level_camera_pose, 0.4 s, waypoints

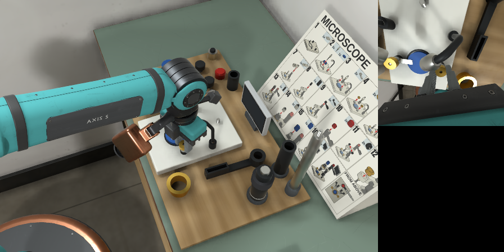R -19 792 500, 0 100 0, 70 0 -72, 23. Camera 864, -1 82 57, 100 1 0
R495698375500600500570500428023

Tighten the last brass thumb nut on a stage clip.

R495698375500600500571500430038
